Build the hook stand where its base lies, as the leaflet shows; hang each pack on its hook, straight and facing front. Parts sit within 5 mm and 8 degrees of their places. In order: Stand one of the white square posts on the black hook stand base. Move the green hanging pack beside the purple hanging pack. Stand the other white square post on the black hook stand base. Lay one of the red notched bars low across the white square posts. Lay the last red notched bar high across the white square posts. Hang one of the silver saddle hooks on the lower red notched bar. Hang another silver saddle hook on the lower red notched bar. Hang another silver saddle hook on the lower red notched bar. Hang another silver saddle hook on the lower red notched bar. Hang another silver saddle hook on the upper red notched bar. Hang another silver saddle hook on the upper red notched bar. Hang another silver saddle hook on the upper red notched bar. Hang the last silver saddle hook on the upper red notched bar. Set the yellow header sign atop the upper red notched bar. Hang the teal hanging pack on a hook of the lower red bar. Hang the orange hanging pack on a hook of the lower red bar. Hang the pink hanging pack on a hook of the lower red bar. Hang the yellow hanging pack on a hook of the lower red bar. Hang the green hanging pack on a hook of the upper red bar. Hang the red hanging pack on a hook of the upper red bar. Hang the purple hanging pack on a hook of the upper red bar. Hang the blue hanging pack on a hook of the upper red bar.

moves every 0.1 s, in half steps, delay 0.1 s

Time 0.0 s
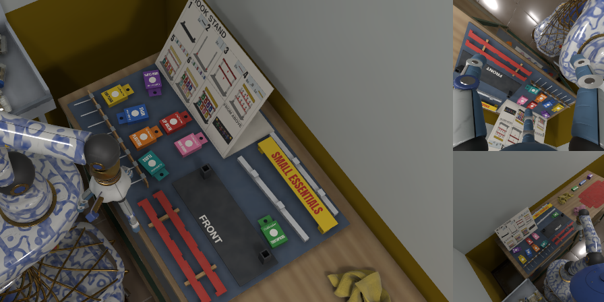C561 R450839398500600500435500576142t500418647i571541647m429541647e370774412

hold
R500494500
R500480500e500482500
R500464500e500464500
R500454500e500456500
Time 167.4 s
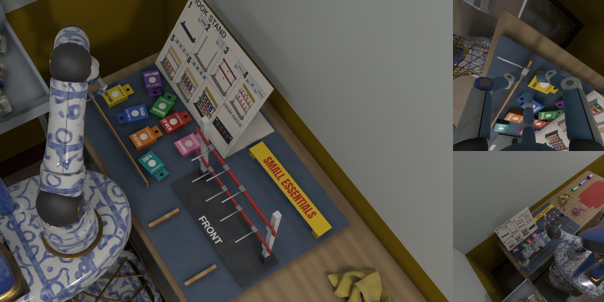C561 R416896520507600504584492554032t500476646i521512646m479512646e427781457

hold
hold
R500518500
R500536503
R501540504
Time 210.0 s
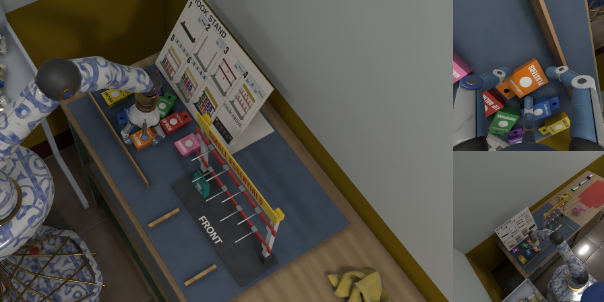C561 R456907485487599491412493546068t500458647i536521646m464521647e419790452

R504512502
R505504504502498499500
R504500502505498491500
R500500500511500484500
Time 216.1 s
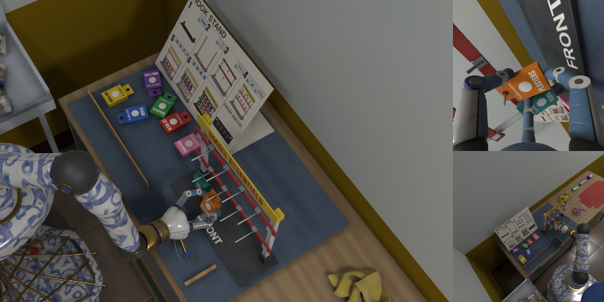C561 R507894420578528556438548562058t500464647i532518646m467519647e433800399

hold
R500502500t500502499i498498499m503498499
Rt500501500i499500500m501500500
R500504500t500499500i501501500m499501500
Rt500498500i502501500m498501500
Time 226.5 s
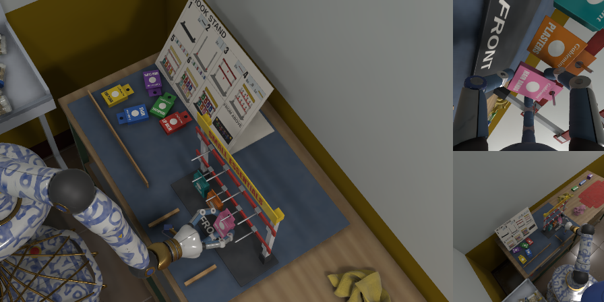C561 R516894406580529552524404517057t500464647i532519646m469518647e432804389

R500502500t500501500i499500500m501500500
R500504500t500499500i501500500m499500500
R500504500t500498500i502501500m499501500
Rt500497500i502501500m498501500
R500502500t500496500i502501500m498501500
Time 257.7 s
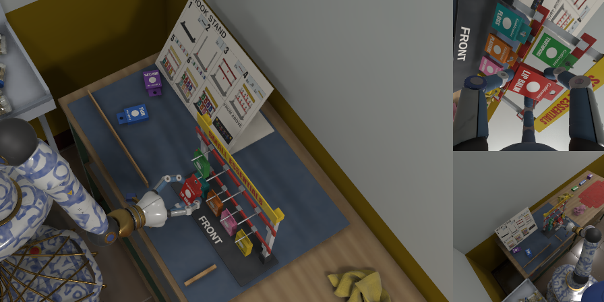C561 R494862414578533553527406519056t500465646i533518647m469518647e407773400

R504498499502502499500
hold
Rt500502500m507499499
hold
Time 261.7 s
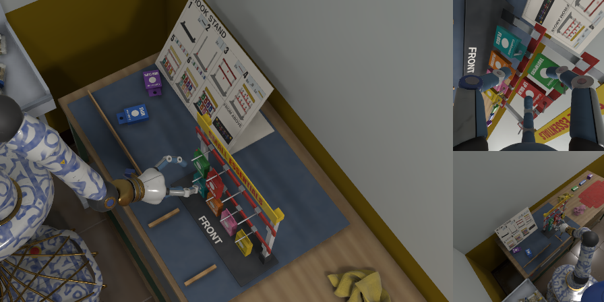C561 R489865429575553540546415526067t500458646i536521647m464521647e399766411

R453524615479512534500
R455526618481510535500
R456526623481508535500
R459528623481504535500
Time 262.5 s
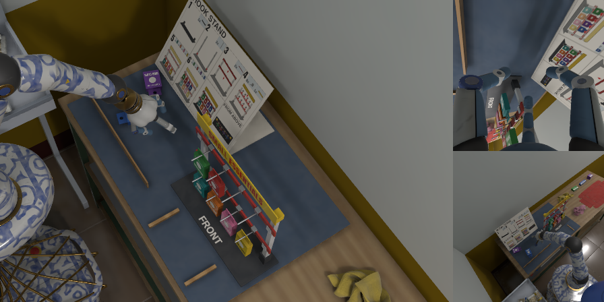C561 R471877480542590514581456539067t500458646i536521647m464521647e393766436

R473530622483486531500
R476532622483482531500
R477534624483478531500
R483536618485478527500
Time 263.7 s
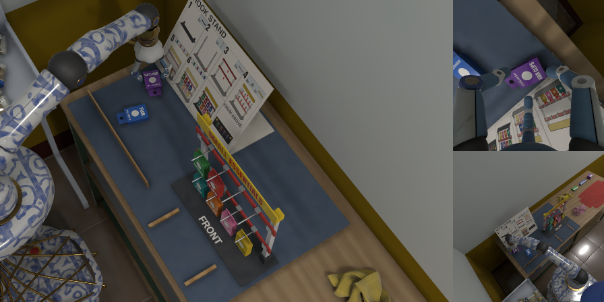C561 R460900541500600497574502568067t500458646i536521647m464521647e416816477

R502498499502500499500
hold
hold
hold
R500514500
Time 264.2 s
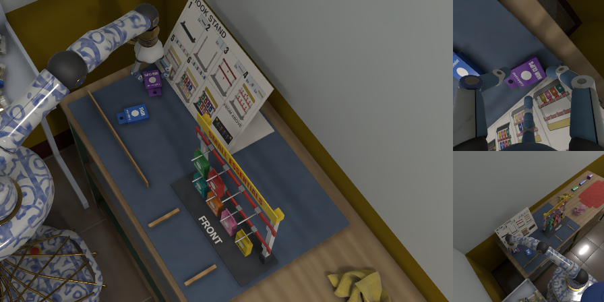C561 R460900541501600498573501568067t500458646i536521647m464521647e416815477

R503530500502500499500
R503534500
R502530499
R500528500
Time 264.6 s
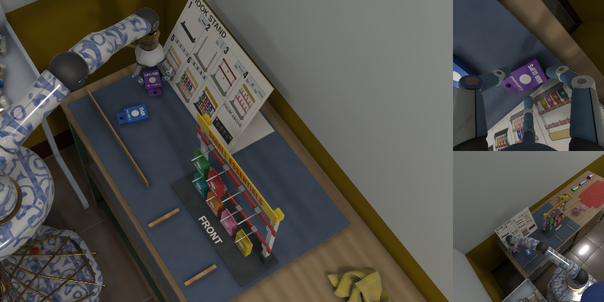C561 R461905541501600498573500568067t500458646i536521647m464521647e417817478

R500524500
R500514500
hold
hold
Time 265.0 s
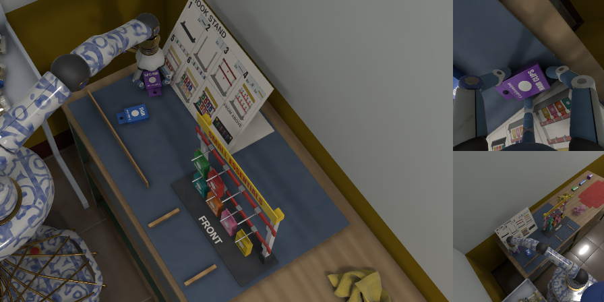C561 R461910541501600499573500568067t500458646i536521647m464521647e417820478

Rt500502500i498499500m503499500
Rt500505500i496498500m504498500
Rm504498500
Rt500505500i496498500m504497500
Rt500499500i496497500m500499500
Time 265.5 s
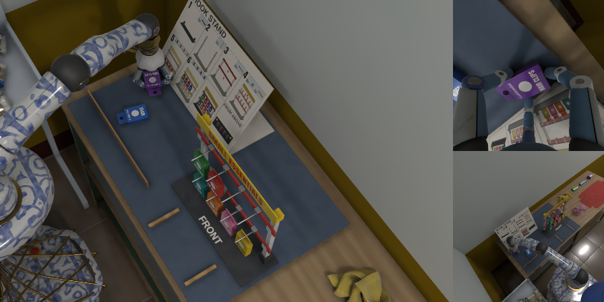C561 R461910541502600499573500568061t500462646i533519647m467519647e417820478

Rt500501500i499499500m501499500
Rt500504499i495497498m506497498
Rt500506499m507496498
Ri495498499
hold
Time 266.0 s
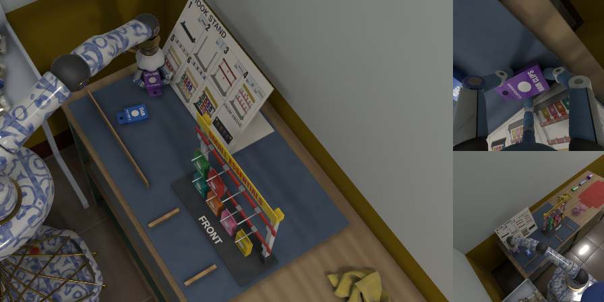C561 R461910541502600499573500568058t500463646i531518646m468519646e417820478

hold
R499476496500496500500i496497499
R500454490500492500500
R500446474502482499500
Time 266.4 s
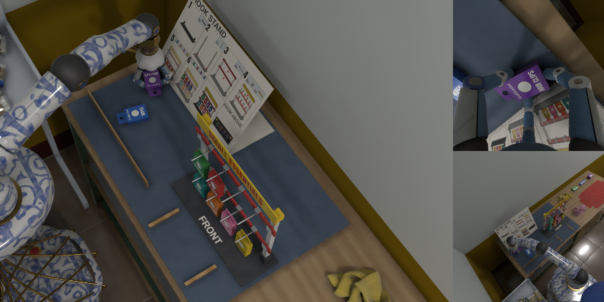C561 R461909540501600499573500569057t500463646i531518646m468519646e417819478

R500454457503474498500e509428453
R500460434505468494500
R502464418507464489500
R502468405508464484500
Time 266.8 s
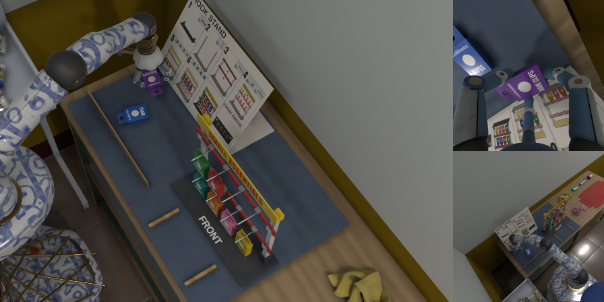C561 R461899532504600502560496580057t500463646i531518646m468519646e418803468

R503470399510466480500
R505470389510466474500m505495499
R508470380512464470500
R510470376510464467500
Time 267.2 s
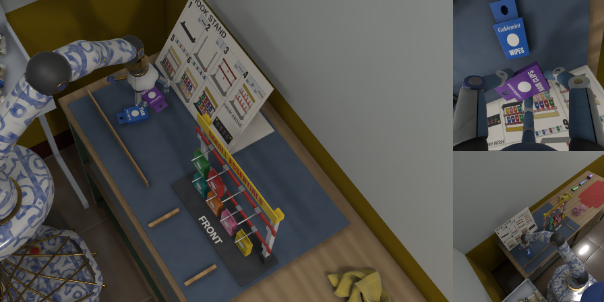C561 R462892511519598512535482592057t500463646i531518646m468519646e413783450

R514470375509466465500
R518470374506466465500
R523472373503468465500
R526472374500468462500
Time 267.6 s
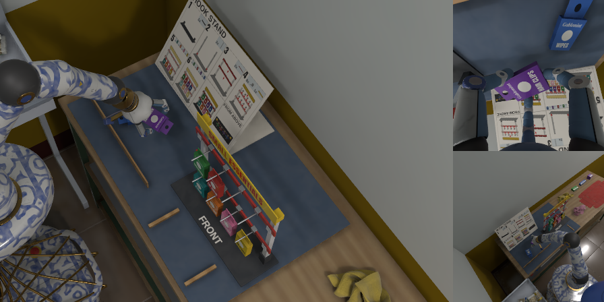C561 R466885485538589526503471596057t500463646i531518646m468518646e401769433

R528470377499470460500
R532470379498470458500
R538470376495472458500
R544470377492472458500
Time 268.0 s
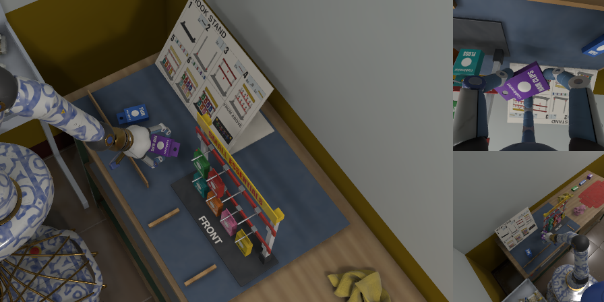C561 R472879458555575537472474593057t500463646i531518646m468518646e394764426

R548468379491472456500
R552468381488474456500
R554470384486476453500
R560470385482476451500
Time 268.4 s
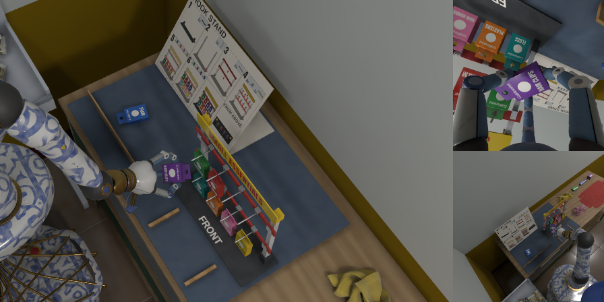C561 R482872433567559545448493585057t500463646i531518646m468518646e399766417

R565470388481476449500
R565472398480478452500
R564476412480482455500
R556480436480486462500
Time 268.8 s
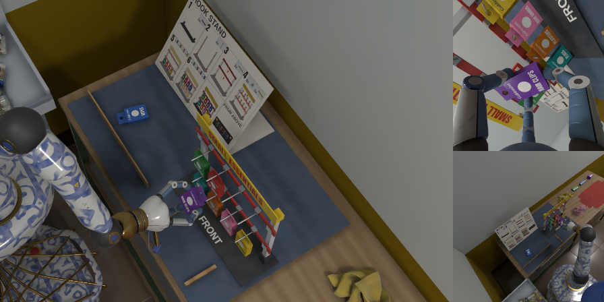C561 R495865409576540552437525573057t500463646i531518646m468518646e411774407

R547484453483490472500
R530490474489494483500
R514496489497498492500
hold
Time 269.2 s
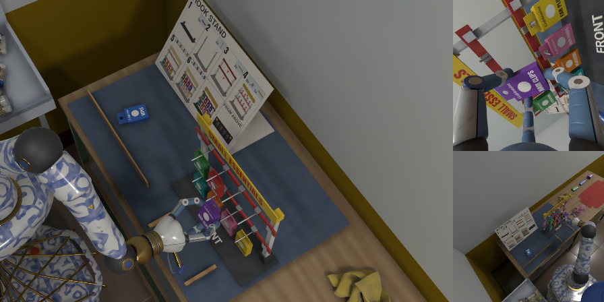C561 R505862398578531554438547563057t500463646i531518646m468518646e417781401

R500498500
hold
hold
Rt500505499i497498500m505495499
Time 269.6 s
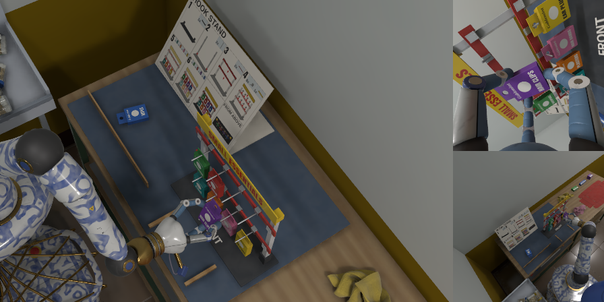C561 R505861398578530554438547563057t500463646i531518646m468518646e418781400

hold
hold
R506502505499498498500
R513504510
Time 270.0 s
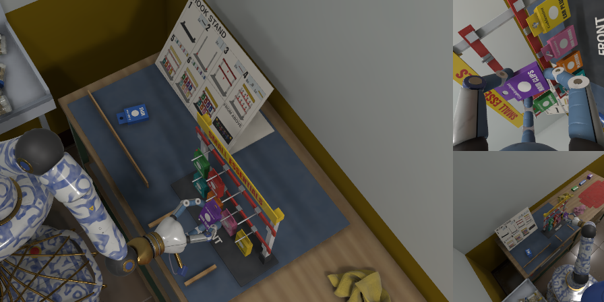C561 R505861398578530554438548563057t500463646i531518647m468518647e418781400

R517504512499498498500
R517502512
R518502514500498500500
R522502516
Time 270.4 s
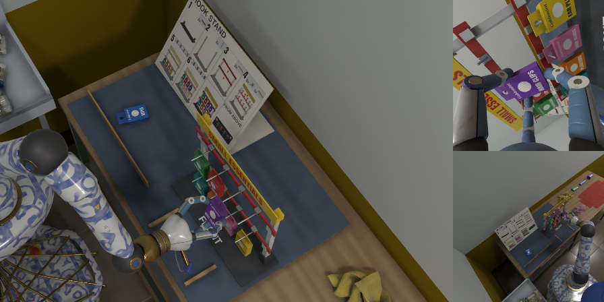C561 R509862401578530555438549561057t500463646i531518647m468518647e419782401

R525502516
R524502517
R519504515
R517504512
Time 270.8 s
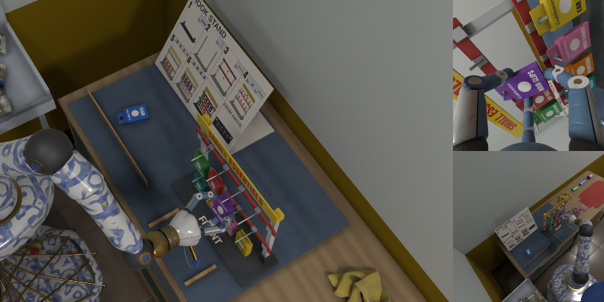C561 R514863404577530556437548561057t500463646i531518647m468518647e422784402

hold
hold
R500500500
hold
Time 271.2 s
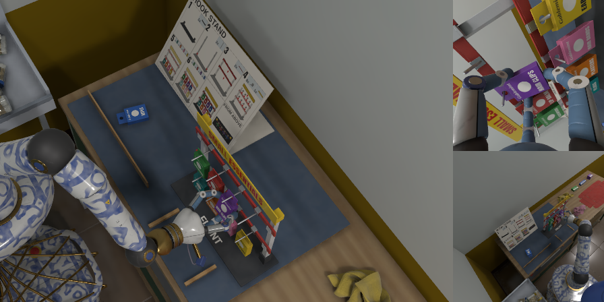C561 R516863405578530556437548561057t500463646i531518647m468518647e422785403

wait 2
R500502500t500503499i499499499m502497499
R500504500t500501500i500500501m501500500
R500504500t500499500i501501500m499501500
R500504500t500498500i502501500m499501500
Rt500497500i503502500m498501500
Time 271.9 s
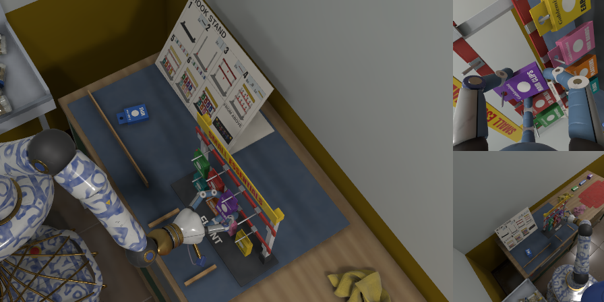C561 R516864405578530556438548561059t500462647i532518647m467519647e423785403

Rt500497500i503502500m498501500
Ri503502500m498501500
Rt500499500
hold
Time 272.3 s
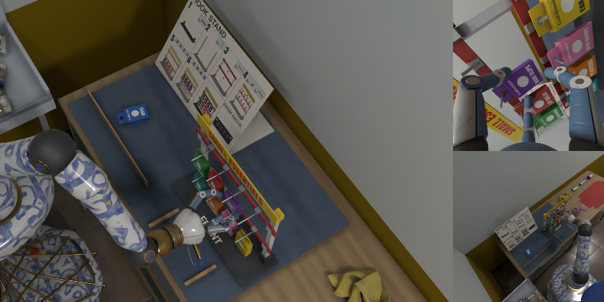C561 R516864405578530556437548561065t500459647i534520647m465520647e423786403

hold
hold
R483494488
R467488477t500499500m499501500
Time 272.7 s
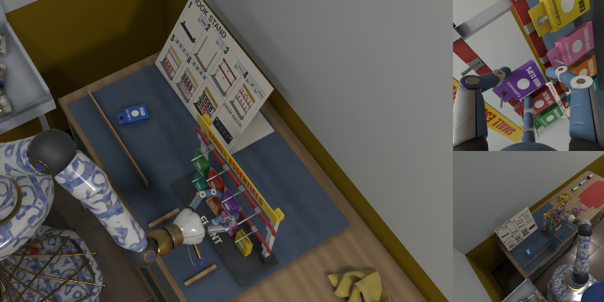C561 R516864405578530556437548561066t500459647i536521647m465520647e423786403

R458488482500502500500i501500500
R454494500501504502500
R448502531503510510500
R443510557505516519500
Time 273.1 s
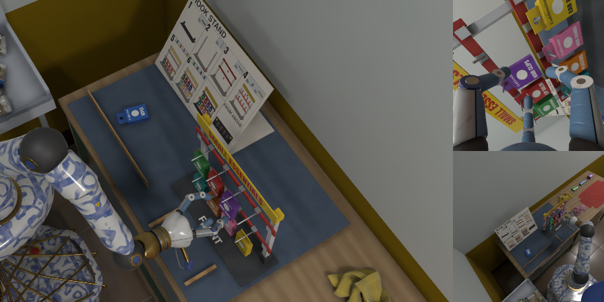C561 R508862403578530554438548563068t500458647i536520647m464521647e419781402

R440516585505522529500
R437522602504526538500
R435524609503530543500
R436526613503530546500
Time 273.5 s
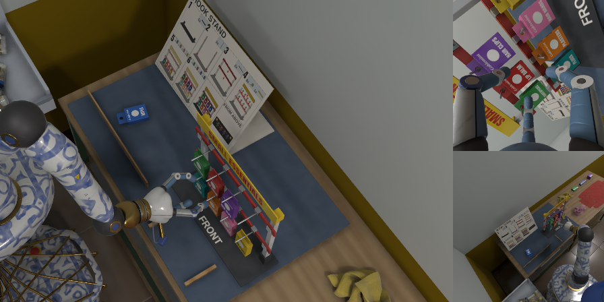C561 R495866419579543543442534574068t500458647i536520647m464521647e407771413

R439528614501530547500
R440528612501530547500
R442528614503530546500
R443530613503530543500
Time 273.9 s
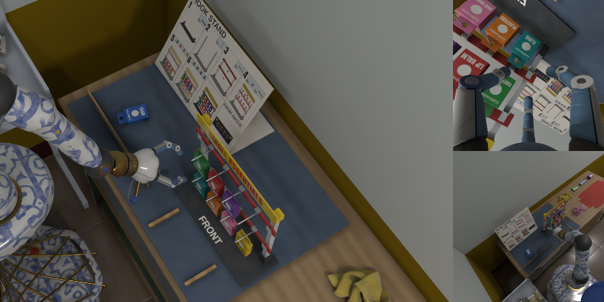C561 R482872442569567527452514587068t500458647i536520647m464521647e393763425

R446532613503530543500
R444534617503530543500
R445534619500528543500
R447536617500528543500
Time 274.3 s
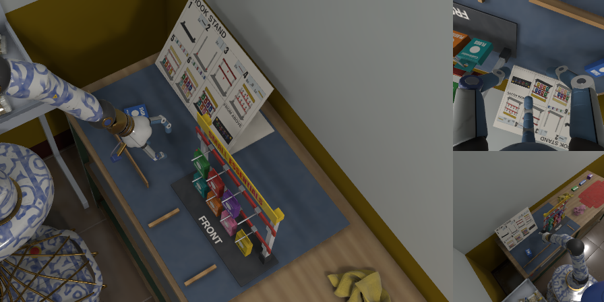C561 R470880466550585516472499596068t500458647i536520647m464521647e389764438

R450540615500530543500
R452544611498530542500
R457546602496530541500
R465548588494530538500
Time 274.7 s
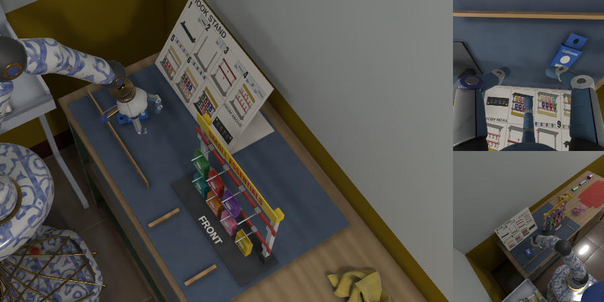C561 R458888491524597507495494600068t500458647i536520647m464521647e394772453

R473552569493530531500
R481550550494526522500
R490530526497518512500
R496510508
